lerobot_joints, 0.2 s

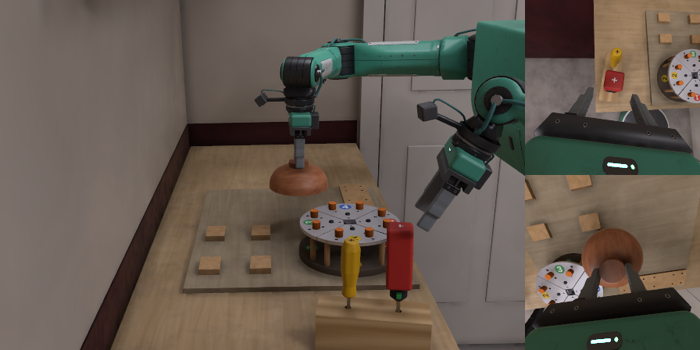R joints 86 32 -84 101 -94 94 -107, 575 -105 184, 1 0 -100, -6 -100 0, 47. L joints 123 99 -111 136 83 -75 24, 435 415 252, 47 -12 -87, -25 -97 0, 70. Torso joints 691. Base. Camera 743 1322 635, -5 -95 -32, -100 6 -2
{"right_j1.pos": 85.7, "right_j2.pos": 31.8, "right_j3.pos": -84.0, "right_j4.pos": 101.4, "right_j5.pos": -93.7, "right_j6.pos": 94.1, "right_j7.pos": -107.3, "right_grip.pos": 43, "left_j1.pos": 122.8, "left_j2.pos": 99.0, "left_j3.pos": -111.2, "left_j4.pos": 136.0, "left_j5.pos": 82.8, "left_j6.pos": -74.6, "left_j7.pos": 24.1, "left_grip.pos": 64, "t1.pos": 691.5, "forward.pos": 0.0, "left.pos": 0.0, "turn_left.pos": 0.0}

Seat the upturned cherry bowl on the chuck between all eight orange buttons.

{"right_j1.pos": 86.1, "right_j2.pos": 25.7, "right_j3.pos": -83.7, "right_j4.pos": 103.4, "right_j5.pos": -93.0, "right_j6.pos": 94.9, "right_j7.pos": -99.3, "right_grip.pos": 33, "left_j1.pos": 122.8, "left_j2.pos": 99.0, "left_j3.pos": -111.2, "left_j4.pos": 136.0, "left_j5.pos": 82.8, "left_j6.pos": -74.6, "left_j7.pos": 24.1, "left_grip.pos": 64, "t1.pos": 691.5, "forward.pos": -0.1, "left.pos": 0.0, "turn_left.pos": 0.0}
